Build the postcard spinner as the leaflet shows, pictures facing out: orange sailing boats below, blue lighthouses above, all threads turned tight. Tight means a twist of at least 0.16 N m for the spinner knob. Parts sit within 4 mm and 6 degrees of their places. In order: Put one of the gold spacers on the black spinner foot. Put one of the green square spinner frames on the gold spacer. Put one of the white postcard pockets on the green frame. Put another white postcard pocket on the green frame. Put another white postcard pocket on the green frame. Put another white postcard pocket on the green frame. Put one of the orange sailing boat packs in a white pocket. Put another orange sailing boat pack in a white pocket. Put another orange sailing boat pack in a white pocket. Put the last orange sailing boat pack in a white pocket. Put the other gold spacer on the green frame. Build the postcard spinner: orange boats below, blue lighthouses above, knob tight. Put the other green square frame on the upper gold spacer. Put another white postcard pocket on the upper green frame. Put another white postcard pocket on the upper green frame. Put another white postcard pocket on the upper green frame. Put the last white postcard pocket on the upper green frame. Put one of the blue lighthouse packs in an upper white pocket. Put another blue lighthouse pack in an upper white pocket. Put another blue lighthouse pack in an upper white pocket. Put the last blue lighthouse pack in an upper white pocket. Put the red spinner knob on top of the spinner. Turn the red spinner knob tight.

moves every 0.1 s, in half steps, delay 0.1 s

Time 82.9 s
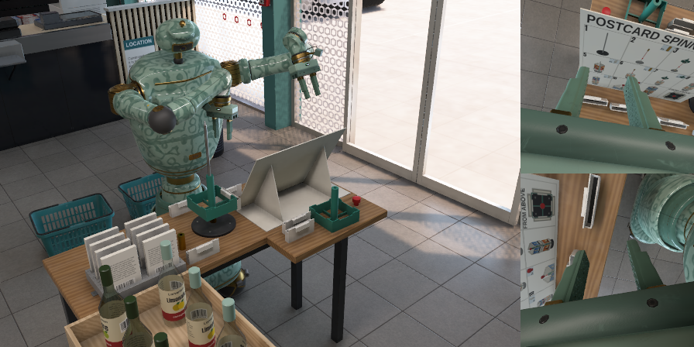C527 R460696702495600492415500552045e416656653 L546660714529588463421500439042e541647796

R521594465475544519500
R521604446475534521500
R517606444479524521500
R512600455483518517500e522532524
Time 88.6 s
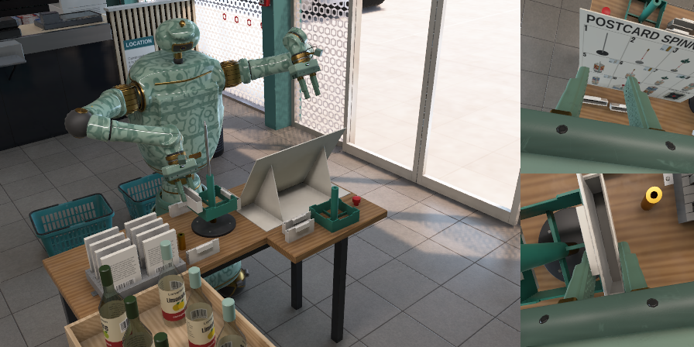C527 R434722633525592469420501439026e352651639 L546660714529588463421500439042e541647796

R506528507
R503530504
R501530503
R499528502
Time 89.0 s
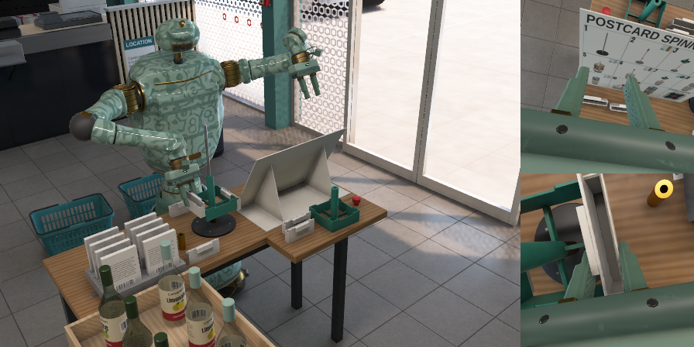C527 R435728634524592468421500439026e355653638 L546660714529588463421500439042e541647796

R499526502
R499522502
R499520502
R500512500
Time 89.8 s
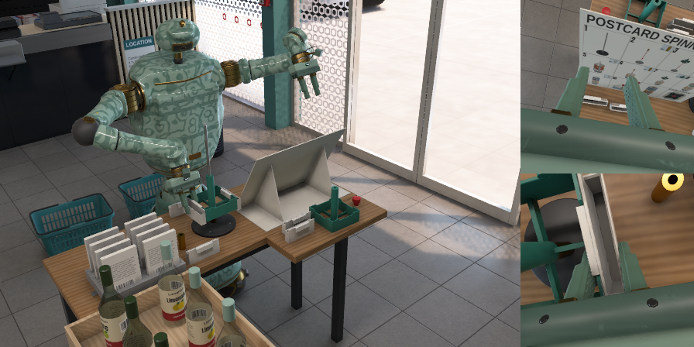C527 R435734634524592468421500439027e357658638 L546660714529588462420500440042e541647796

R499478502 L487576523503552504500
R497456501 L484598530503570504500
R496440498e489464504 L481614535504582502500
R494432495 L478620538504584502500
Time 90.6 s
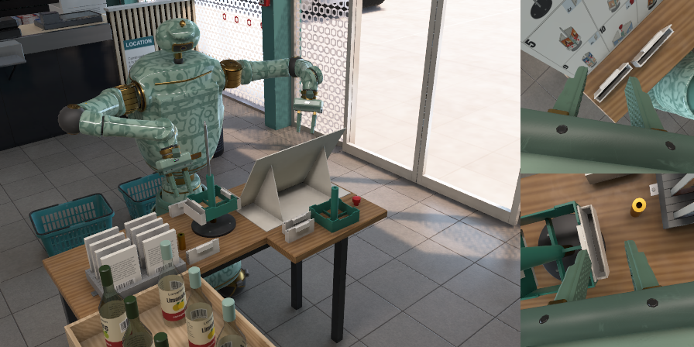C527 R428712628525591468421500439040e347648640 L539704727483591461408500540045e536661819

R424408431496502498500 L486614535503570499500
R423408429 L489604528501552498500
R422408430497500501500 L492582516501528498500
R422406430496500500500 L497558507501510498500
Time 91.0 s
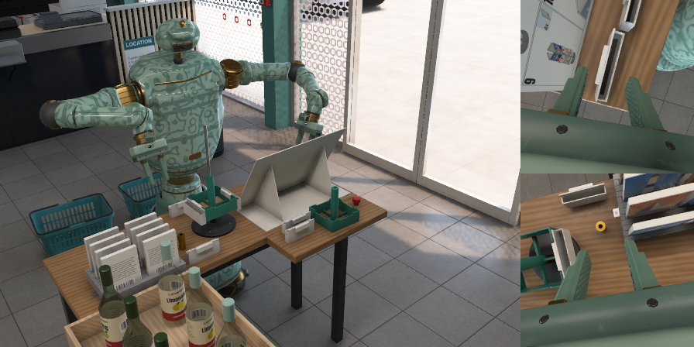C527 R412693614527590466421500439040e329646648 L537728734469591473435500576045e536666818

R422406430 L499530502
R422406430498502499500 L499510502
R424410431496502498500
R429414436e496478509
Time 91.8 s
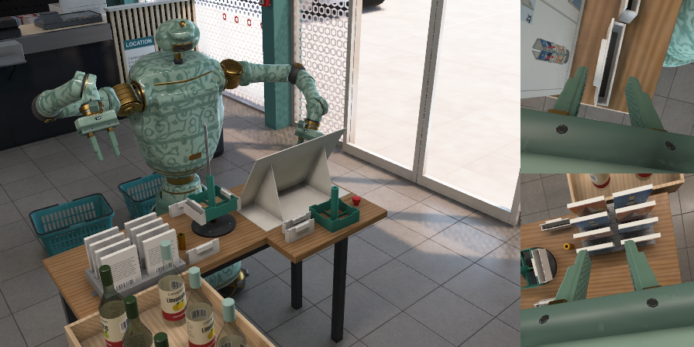C527 R386660590529588463421500438040e321642654 L537734734469592474436500577045e537669817

hold
hold
R500500500
hold
R501500498
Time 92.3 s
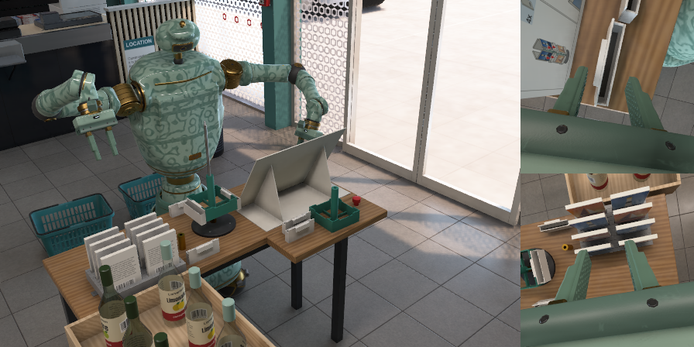C527 R385660590529588463421500438040e322642654 L537734734469592474436500577045e537668817

hold
R500500500
hold
hold
L498518499e503498495
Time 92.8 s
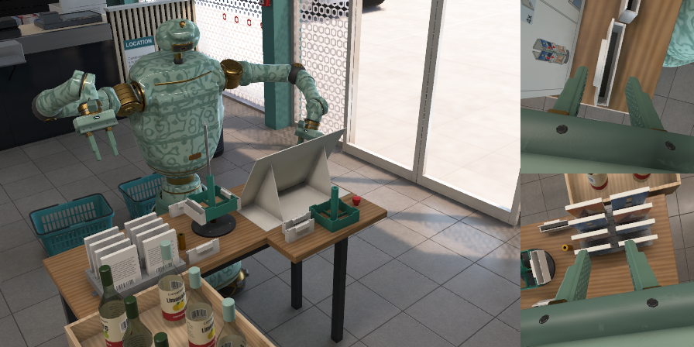C527 R385660590529588463421500438040e322642654 L537734734469592474436500577045e537668817

L499538497
L498548499
L499550502
L499548502498500499500
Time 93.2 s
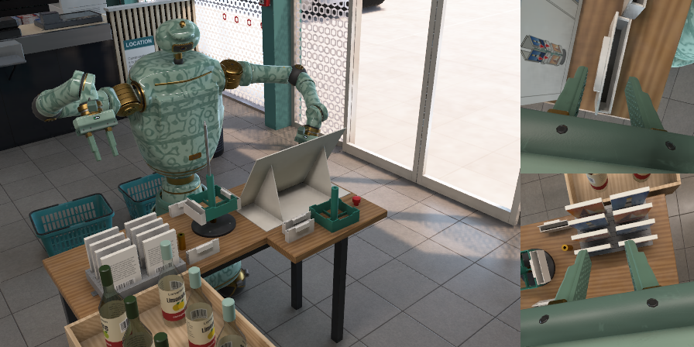C527 R385660590529588463421500438040e322642654 L536742734469591474436500577045e537670815

L499544502
L499528502
L500508500500500500500
hold
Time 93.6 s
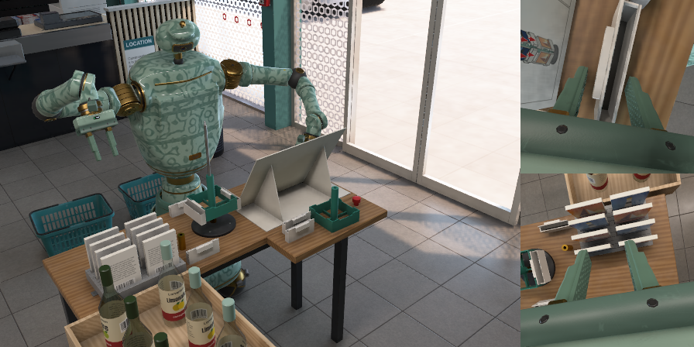C527 R385660590529588463421500438040e322642654 L537749734469591474436500577045e537673813

L498498499500500500493
hold
hold
hold
hold
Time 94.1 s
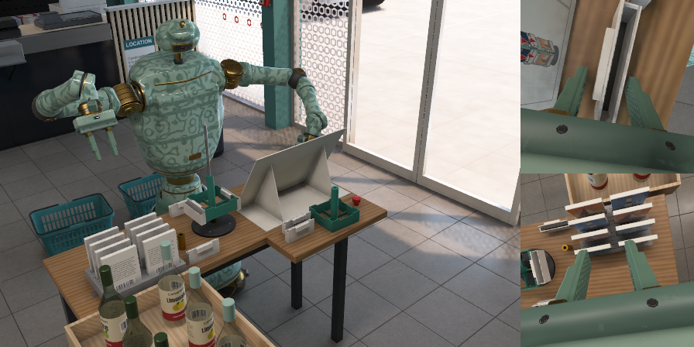C527 R385660590529588463421500438040e322642654 L536749734469591474436500577045e537673813

L499498502500500500493
hold
L500500500500500500493
hold
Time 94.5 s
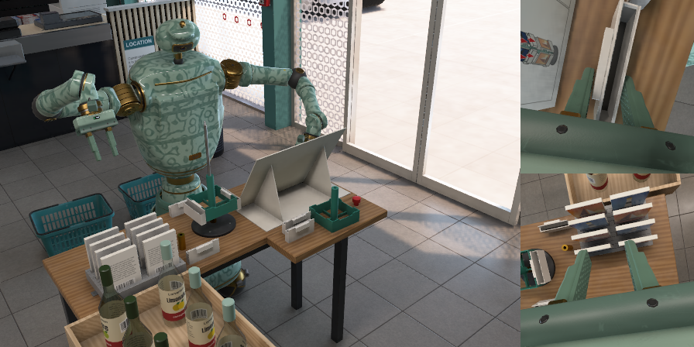C527 R385660590529588463421500438040e322642654 L536749734469591474436500577031e537673813

L500500500500500500495
hold
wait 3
L500476500
L502450501
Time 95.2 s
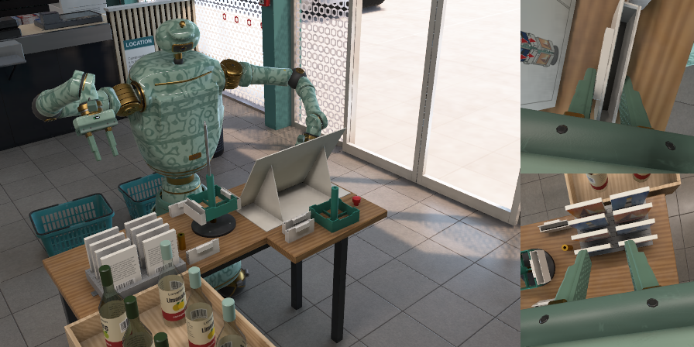C527 R385660590529588463421500438040e322642654 L536749734469591474436500577026e537673813

L505422498
L503406495500502500500
L487410481
L464426463
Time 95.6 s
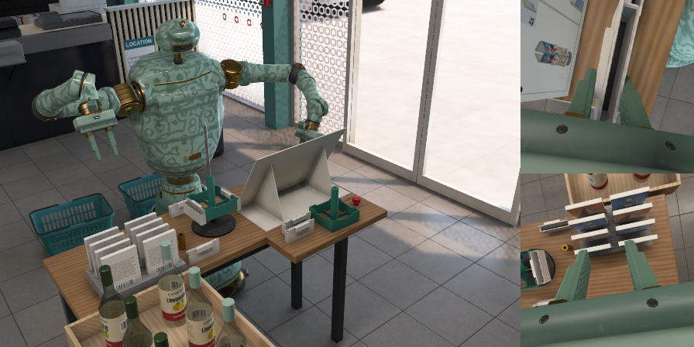C527 R385660590529588463421500438040e322642654 L537732733469591474437501578026e537668816

L434440438
L411452421500502500500
L398464412
L394472411e514512400
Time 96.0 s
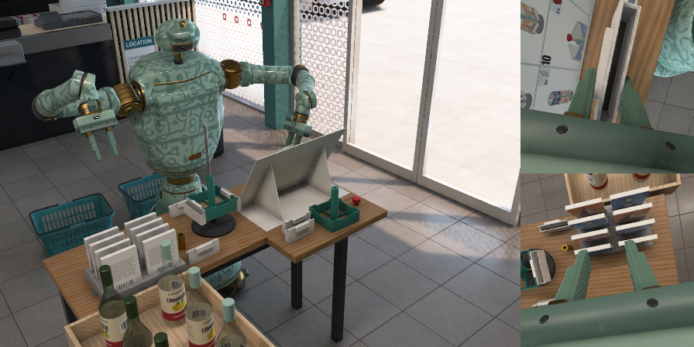C527 R385660590528588463421500439040e322642654 L522720719469592475438500578026e540668807

L393478408
L392482410
L390484409
L390484409500502500500
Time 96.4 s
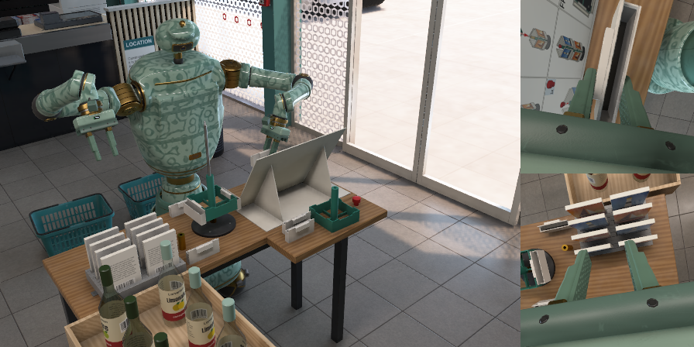C527 R385660590528588463421500439040e322642654 L499716700469592475438500578026e541671784

L389486412
L389488412
L386488413
L386488418
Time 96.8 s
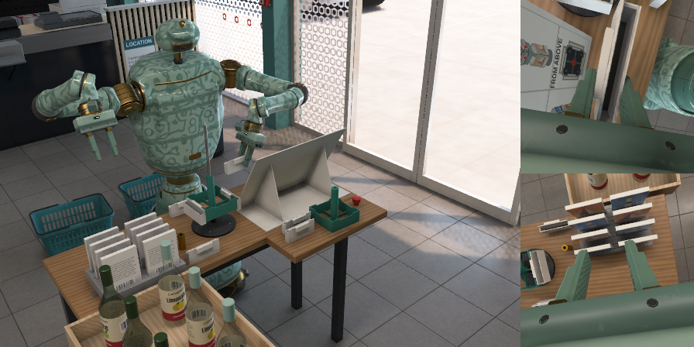C527 R385660590528588463421500439040e322642654 L476713681469592476438499579026e534672757

L381492424
L382498431497502501500
L396512444
L417528456
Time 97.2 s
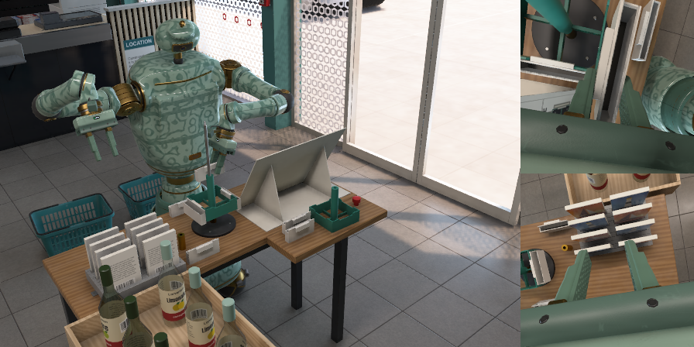C527 R385660590528588463421500439040e322642654 L451712665468592476439499579026e518671734

L453544473
L484548486
L500532496500500500500
L503512499
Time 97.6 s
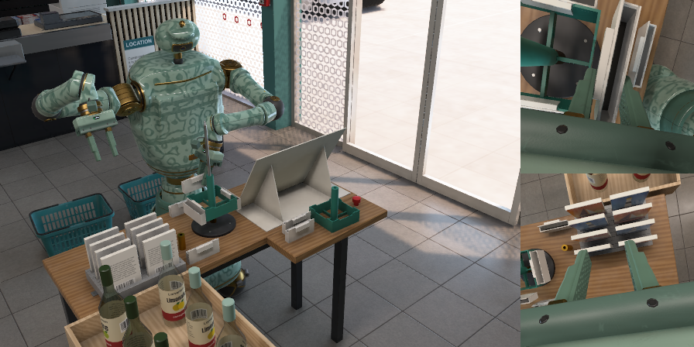C527 R385660590529588463421500438040e322642654 L442721660468592476439500579026e508676726

hold
hold
hold
hold
L507504494499500502500
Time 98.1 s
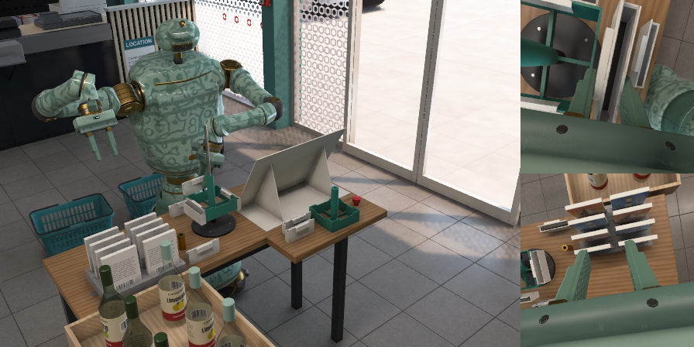C527 R385660590529588463421500438040e322642654 L442721660468592476439500579026e508676726

L511508490496498503500
L511516490
L507524494
L504530497
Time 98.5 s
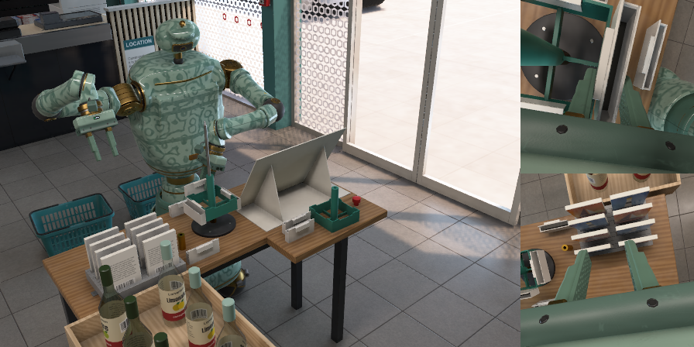C527 R385660590529588463421500438040e322642654 L445724658467591475438500579026e508678727

L500532500
L499530502
L499524502
L499522502
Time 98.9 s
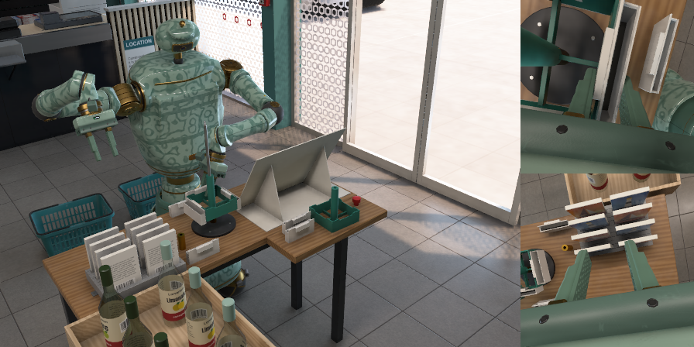C527 R385660590529588463421500438040e322642654 L445731658467591475438500579026e508681728

L499520502
hold
L502504501
hold
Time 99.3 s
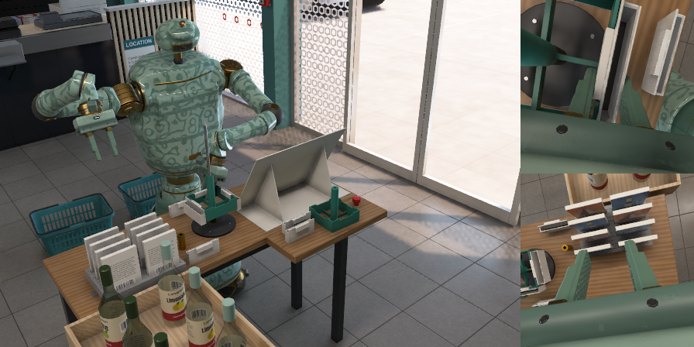C527 R385660590529588463421500438040e322642654 L445734658467591474439500579026e507684729

hold
R518508508500516500500 L499500502500500500514
R539518516500534500504 L499496502
R565528526502556501500 L500478500
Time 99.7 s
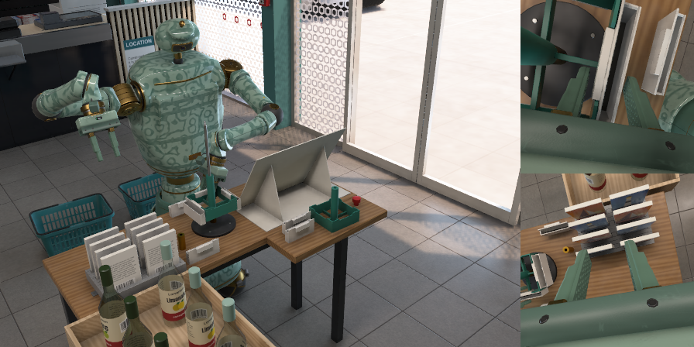C527 R388662591525589461417500445043e322641654 L445734658468591474439500579040e507684729

R586534534503574499500 L502456501
R600542540503586499500 L503442504500498500500e508476497
R605546545503590499500 L507438508
R605546549504592497500 L521436525502492501500
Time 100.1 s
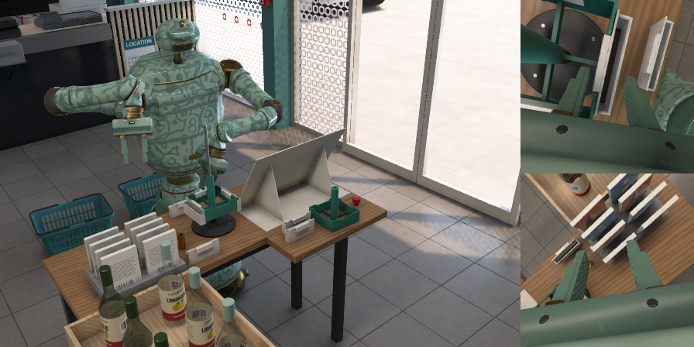C527 R406670598501590455400500496044e336635648 L445725659468591474438500578040e508680728

R603546548504592495500 L539432545502484501500
R601544549504588495500 L557430567499478502500
R595540547504582497500 L569428579500476500500
R576532540501564498500 L575426584500472500500
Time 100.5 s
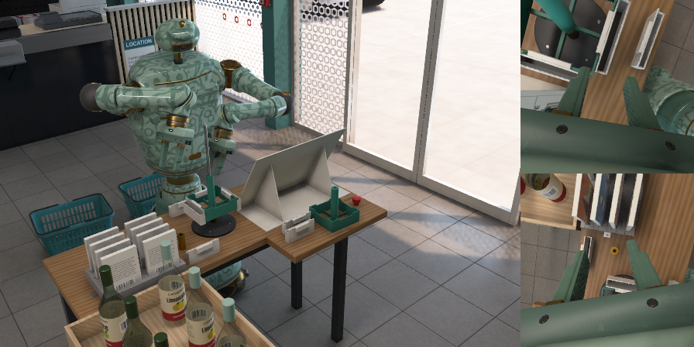C527 R427679607475591467419500558044e367630642 L454711669470591470429500570040e518673734

R553522529499544497500 L579424586500470500500
R526510515499524497500 L584426584502468501500
R508502506501508498500 L588428581503464499500
L596430574503460499500
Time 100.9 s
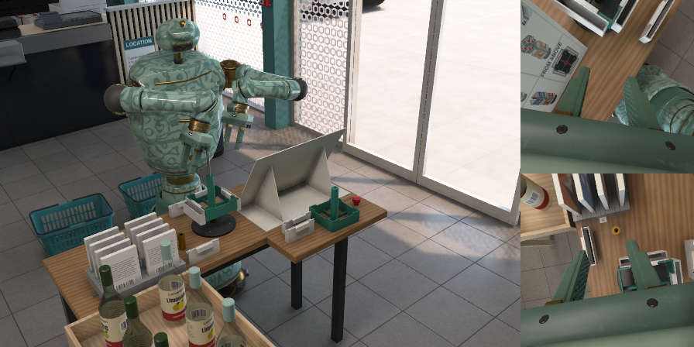C527 R437684612467591475439500579044e385633643 L472695687478591464415500552040e533665752

L601430567503456499500
R498498499 L613434555502450501500
L621440543503442499500
L629446532501436498500
